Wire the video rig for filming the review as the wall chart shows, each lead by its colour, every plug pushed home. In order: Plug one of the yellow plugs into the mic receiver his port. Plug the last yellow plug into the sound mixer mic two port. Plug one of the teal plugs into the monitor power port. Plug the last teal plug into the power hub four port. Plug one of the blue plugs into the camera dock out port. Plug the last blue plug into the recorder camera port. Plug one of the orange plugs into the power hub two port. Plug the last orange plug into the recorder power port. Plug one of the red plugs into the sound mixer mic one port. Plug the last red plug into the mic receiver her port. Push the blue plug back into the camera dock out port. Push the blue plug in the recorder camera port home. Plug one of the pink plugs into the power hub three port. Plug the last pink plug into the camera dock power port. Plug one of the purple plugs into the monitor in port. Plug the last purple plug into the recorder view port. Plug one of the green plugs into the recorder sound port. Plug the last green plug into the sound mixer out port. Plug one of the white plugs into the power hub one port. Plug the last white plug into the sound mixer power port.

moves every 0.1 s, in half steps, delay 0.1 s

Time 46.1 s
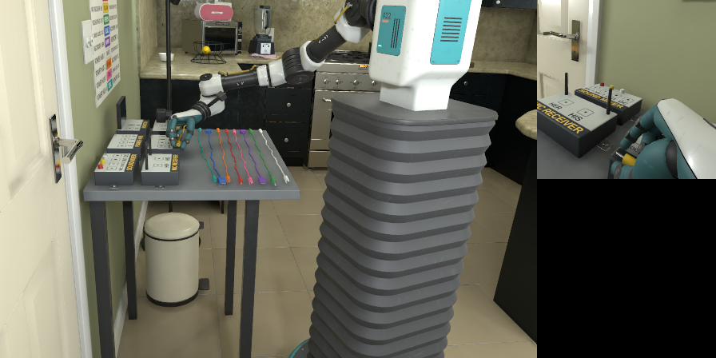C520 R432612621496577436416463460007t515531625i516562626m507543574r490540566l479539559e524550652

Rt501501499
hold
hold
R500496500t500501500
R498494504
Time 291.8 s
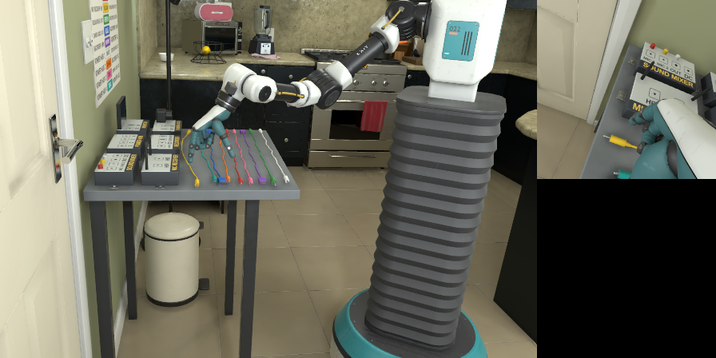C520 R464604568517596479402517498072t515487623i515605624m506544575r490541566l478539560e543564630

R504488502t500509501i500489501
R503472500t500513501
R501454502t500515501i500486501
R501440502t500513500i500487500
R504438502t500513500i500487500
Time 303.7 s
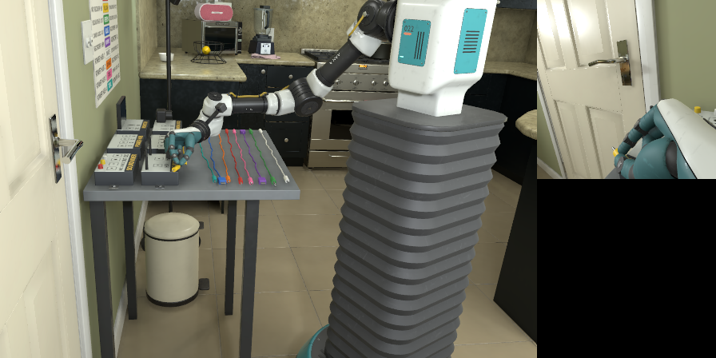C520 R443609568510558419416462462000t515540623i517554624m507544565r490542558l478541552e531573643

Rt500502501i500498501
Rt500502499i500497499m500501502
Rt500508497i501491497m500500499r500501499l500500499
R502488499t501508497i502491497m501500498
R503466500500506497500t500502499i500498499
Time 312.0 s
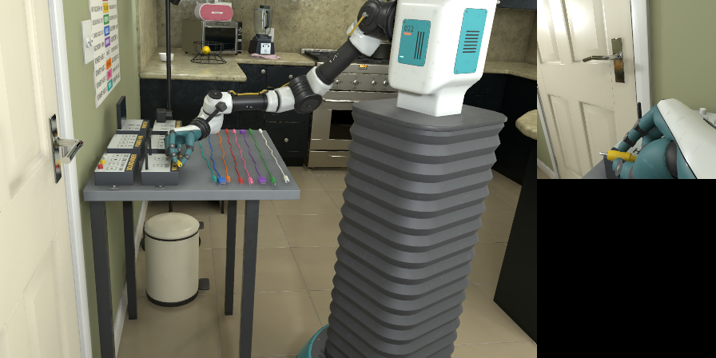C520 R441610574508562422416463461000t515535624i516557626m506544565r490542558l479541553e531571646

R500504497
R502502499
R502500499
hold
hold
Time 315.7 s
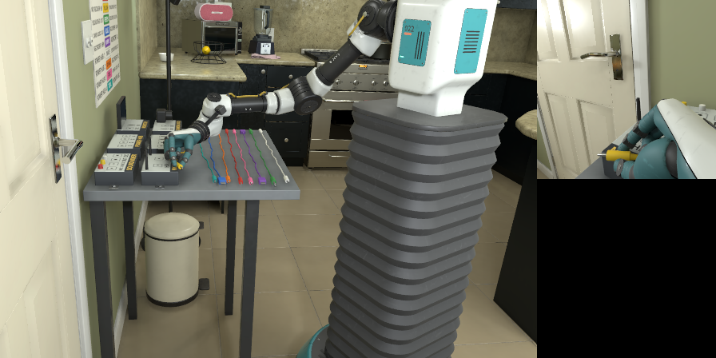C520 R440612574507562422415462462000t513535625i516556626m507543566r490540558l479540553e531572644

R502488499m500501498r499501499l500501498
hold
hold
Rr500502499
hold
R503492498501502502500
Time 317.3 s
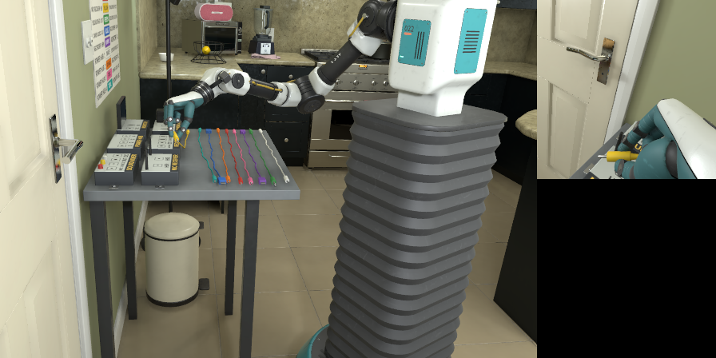C520 R437590577489588453413468461000t512535624i516555626m507545563r490543556l478542551e533573646

R489494506538512511500
R489494506537514509500
R489496506537514509500
R489496506537514509500
R489496506538512511500
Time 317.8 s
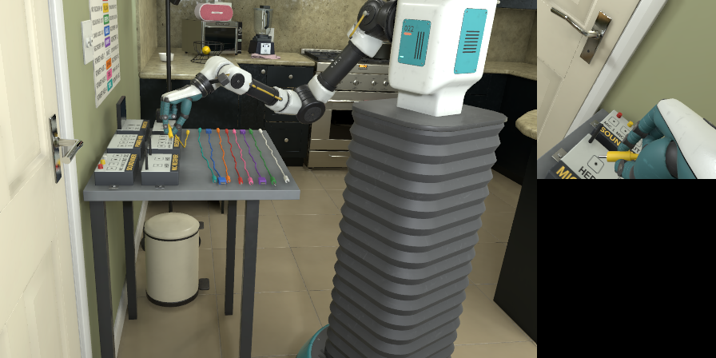C520 R434590579479596481412473462000t512535624i516555626m507545563r490543556l478542551e532577635

R489496506538512511500
R489498506536512511500
R488498504536514511500
R488498507538514511500
R489498506538514511500
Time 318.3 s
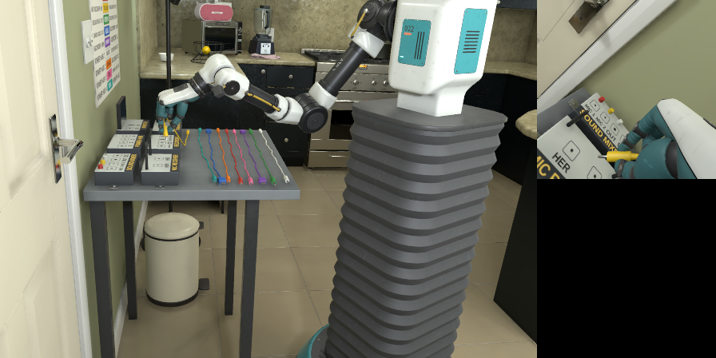C520 R430590582470595513410477464000t512535624i516556626m507545563r490543556l478542551e533580618

R489504506536512511500
R489512506536512511500
R489524506536512511500
R489532506534512509500
R491540504530512510500
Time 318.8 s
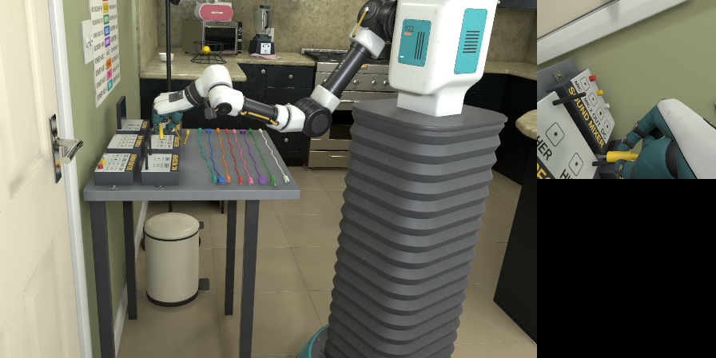C520 R427593585466583544408480467000t512535624i516556626m507545563r490543556l478542551e534581604

R494542505527510509500
R495538504520508507500
R497526502516504505500
R500512500
R503502500
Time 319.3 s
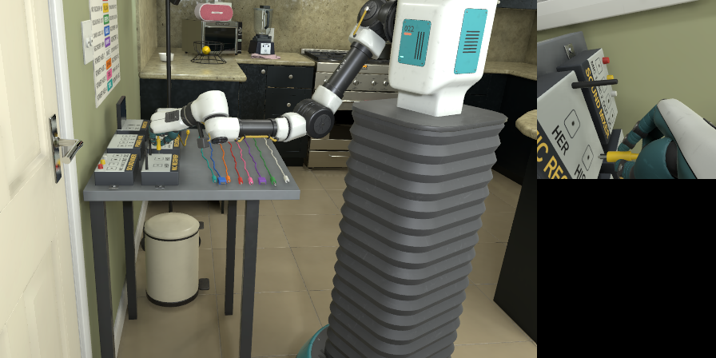C520 R424602587465571562407481469000t512535624i516556626m507545563r490543556l478542551e535580599

hold
hold
hold
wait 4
R503498500501502502500
hold
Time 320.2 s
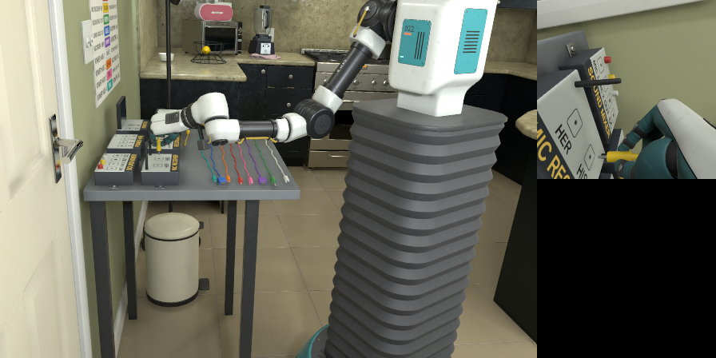C520 R424602587465571562407481469000t512535624i516556626m507545563r490543556l478542551e535580599

R504500499501504504500
R504500499
R504502499501504504500
R503502500501502504500
R503502500501502504500
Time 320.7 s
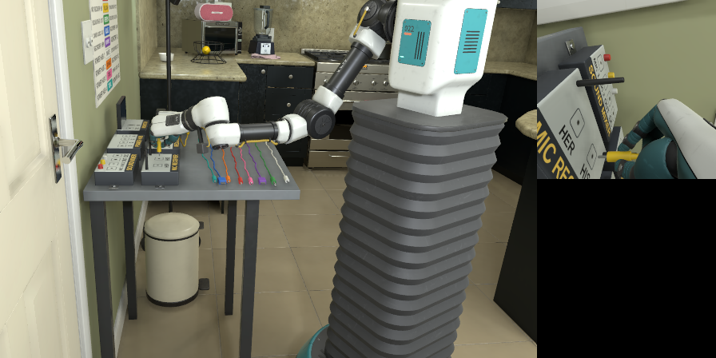C520 R425603587465569563407478472000t512535624i516556626m507545563r490543556l478542551e536581598

R503502500501502504500
R503502500
R503504500501502502500
R503504500
R503504500
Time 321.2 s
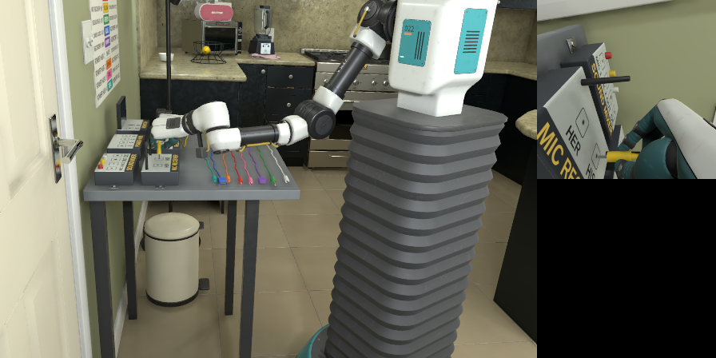C520 R425605587464568564407476473000t512535624i516556626m507545563r490543556l478542551e536581598

R504506499
R506506501
R506506501
R506508501
hold
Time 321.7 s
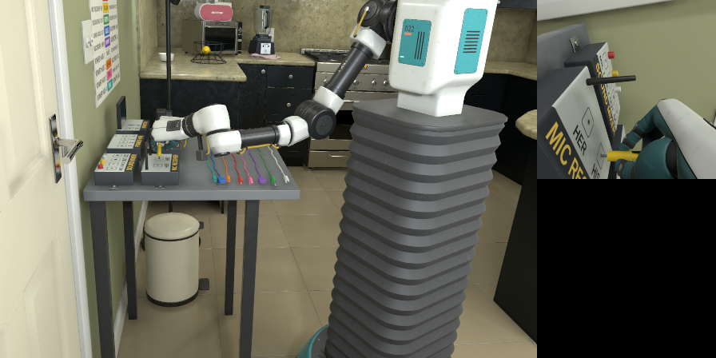C520 R425606587464568564407476473000t512536624i516556626m507545563r490543556l478542551e536581598

hold
R503502500
R501498502
hold
R503498500
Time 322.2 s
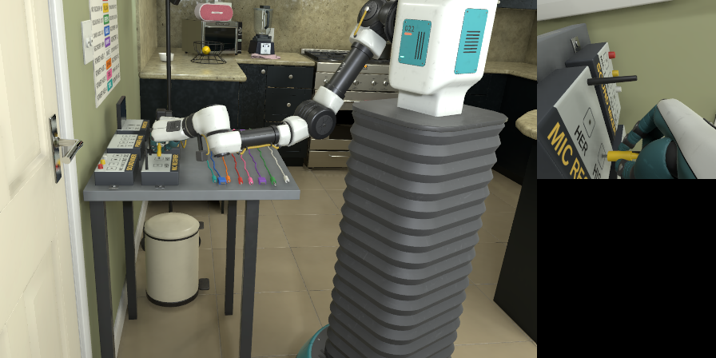C520 R425607587464568564407476473000t512536624i516556626m507545563r490543556l478542551e536581598

hold
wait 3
R503498500
hold
Rt508528488
hold
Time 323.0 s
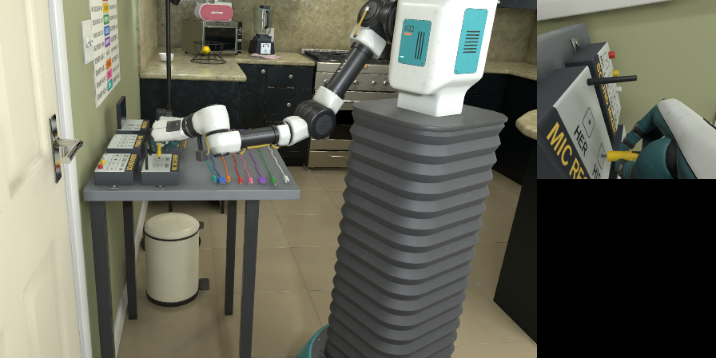C520 R425607587464568564407476473000t512536624i516556626m507545563r490543556l478542551e536581598

hold
Rt503515495i503484494
Rt499500500i500499500
Rt500498500i500502500
Rt500496500i499504500
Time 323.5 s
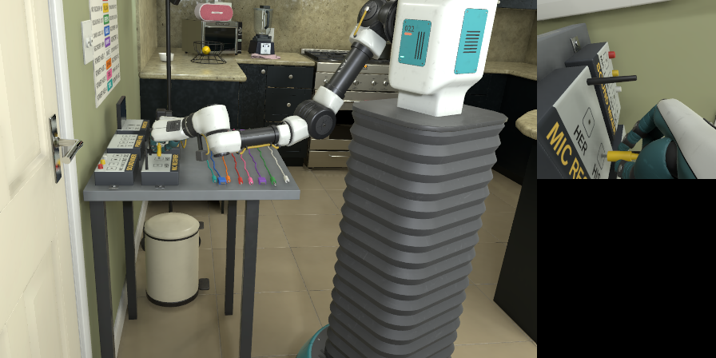C520 R425607587464568564407476473002t511534625i516558627m507545563r490543556l478542551e536581598

Rt502494500i499507499m500500502r500499502l500499501
Rt503495500i499507499m500497504r500500504l501498505
Rt503499500i500503499m500499507r500499504l500499504
Rt502502500m500500504r500497504l501498504
Ri500498500m500500503r500497504l500499504
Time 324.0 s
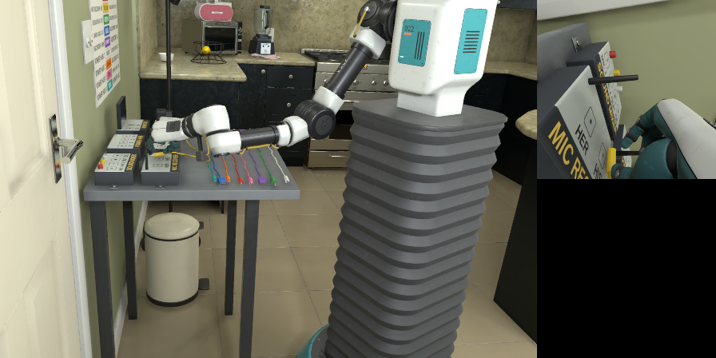C520 R425607588464568564407476473010t514529625i515564626m507543568r490542560l478540555e536581598

Rm500500502r500499504l501499504
R503490500r500501503
R503482500m500500502r500500502
R504474502m499500502r500500502
R506472501m499500502
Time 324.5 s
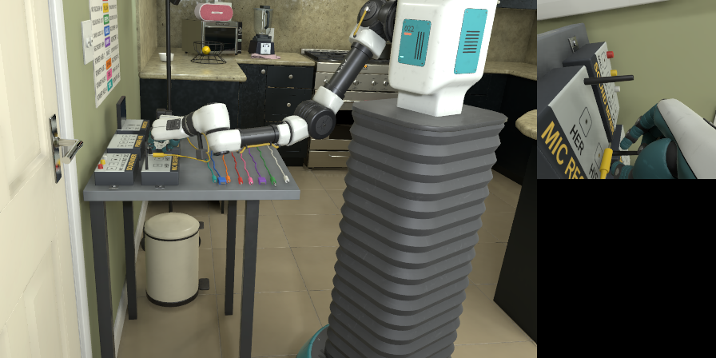C520 R425605588464568564407476473007t515531625i515563626m507543571r490540565l479539559e536581598

R506476501m500500502
Rm500501502
hold
R502496499
hold
R502494499498502501500t500498500i500502500
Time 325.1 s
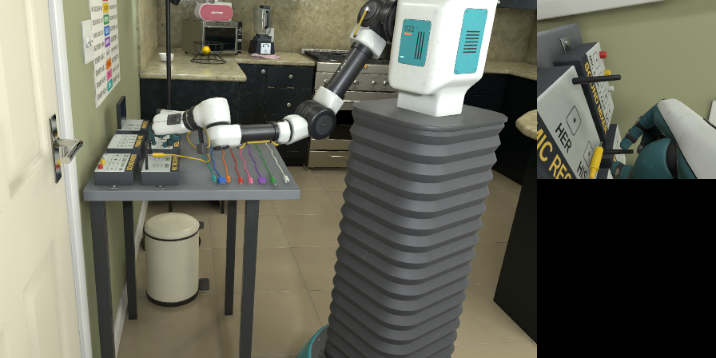C520 R425602588464568564407476473007t515531625i515562626m506544574r490540566l479539559e536581598

R503486500494504505500
R503474500488510507500
R502462503480514510500
R502454503474518512500
R502454503471520515500
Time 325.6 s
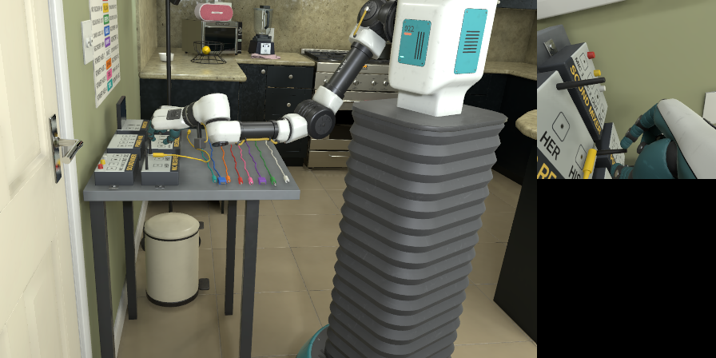C520 R425599588465571561406471481010t515529625i515564626m506544574r490540566l479539559e535581598

R502456503469522516500
R504464505469522516500
R505472504469522516500
R505482504469522516500
R505488504469522516500
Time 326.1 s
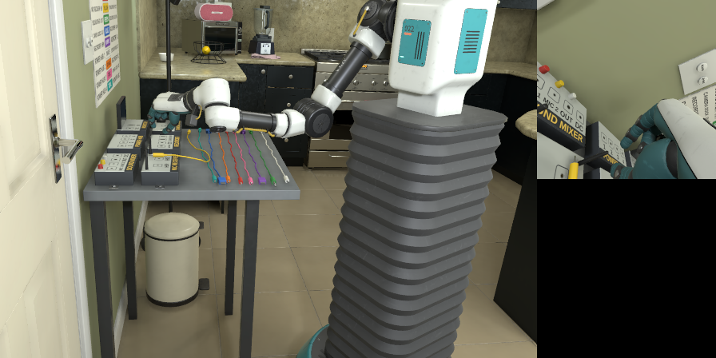C520 R425590588465582545411456510010t515529625i515564626m506544574r490540566l479539559e534580599

R504492505471522515500
R504494505469522516500
R504496505469522516500
R505496504469522516500
R505496504468522514500
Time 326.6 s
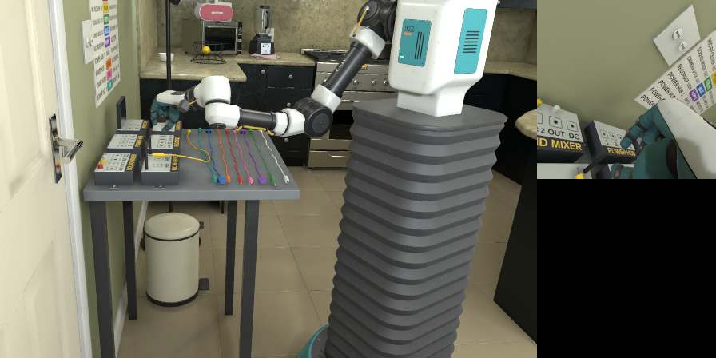C520 R425589589461587530422451538010t515529625i515564626m506544574r490540566l479539559e534580599

R505496504468522514500
R505496504469522516500
R505496504469522516500
R505496504469522516500
R506496505469522516500
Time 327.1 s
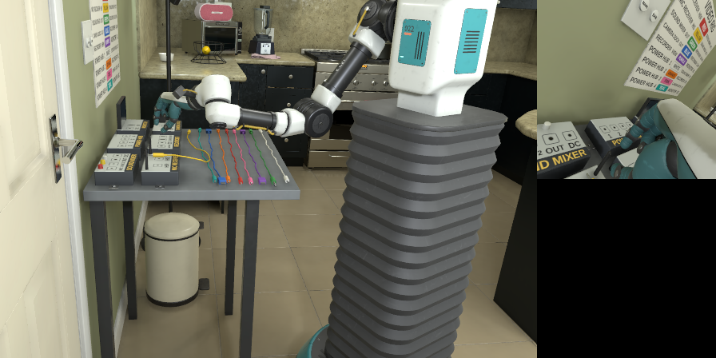C520 R426589589454588515436456562010t515529625i515564626m506544574r490540566l479539559e534580600

R506498505469522516500
R505498504468522514500
R505498504468522514500
R507500502469522516500
R507510502471522515500
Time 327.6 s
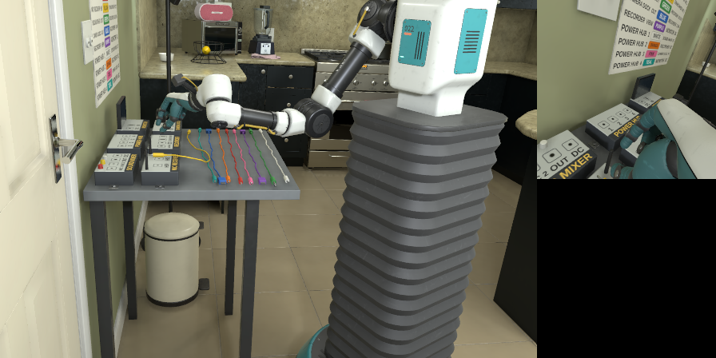C520 R426589590445583501455469583010t515529625i515564626m506544574r490540566l479539559e534580600

R507520502471522515500
R505530504472520513500
R505538504472520513500
R504544502474518512500
R506548501474516512500
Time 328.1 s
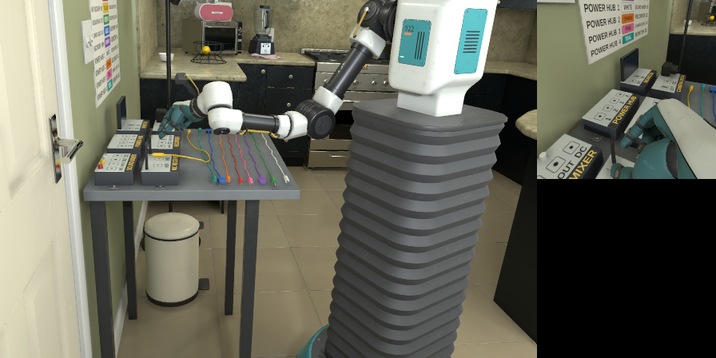C520 R426595591434575493474486596010t515529625i515564626m506544574r490540566l479539559e536581601

R506540501480514510500
R506530501486510508500
R503514500492506503500
R503504500
hold
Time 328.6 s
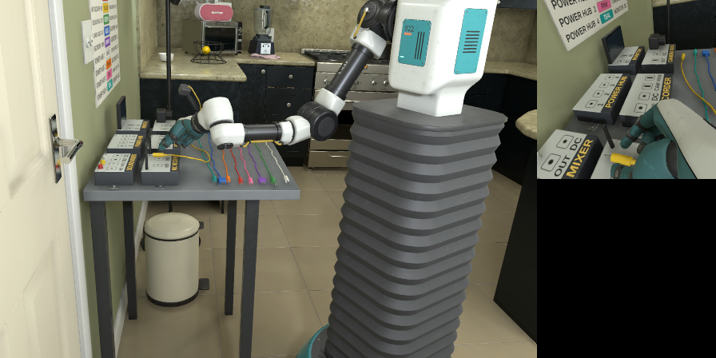C520 R427605591428569489485500599010t515529625i515564626m506544574r490540566l479539559e538583602

hold
R498506504501500502500
R494516509
R494522509500498503500
R496518505
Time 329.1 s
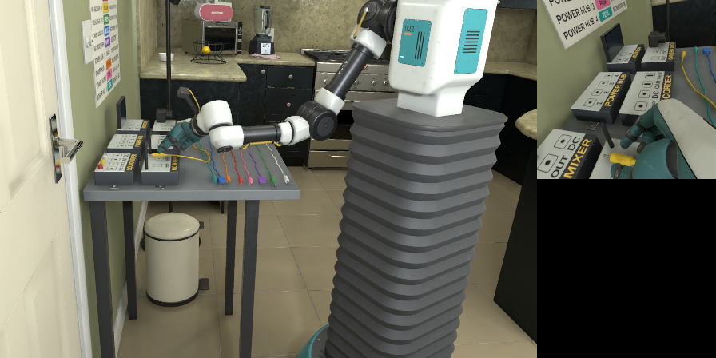C520 R426607592428568489485500599010t515529625i515564626m506544574r490540566l479539559e538582602

R501514502
R502508499
R502508499
R502506499
R503504500
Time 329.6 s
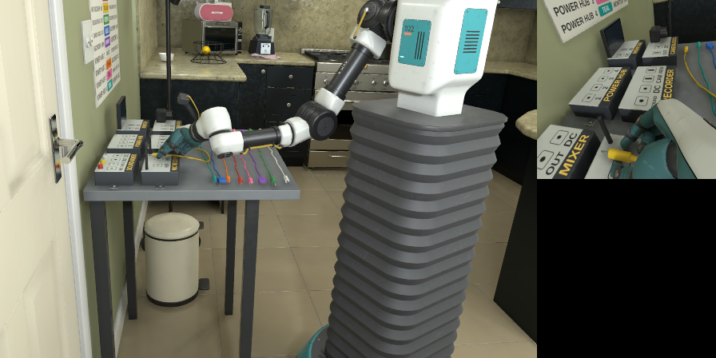C520 R425611592427568488484500599010t515529625i515564626m506544574r490540566l479539559e538583603

hold
hold
Rt499506500i500495500
hold
Rt499506500i500494500
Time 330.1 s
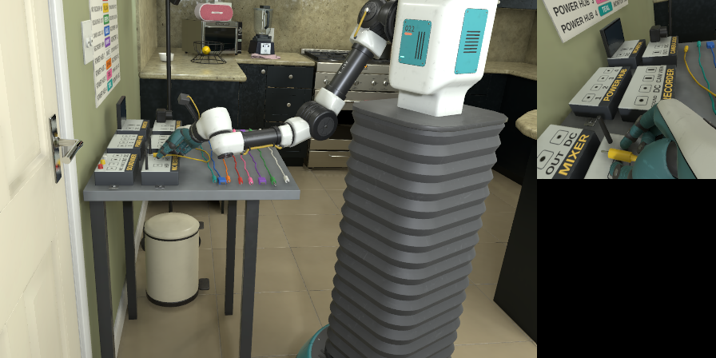C520 R425611592427567488484500599007t516531625i516562626m506544574r490540566l479539559e538583603

Rt499506500i501493500
Rt500505500i501493500
Rt500503499i500496499
Rt500507497i501492496m500500499r500500499
Rt500511496i501489495m500500497r500500497l500500498
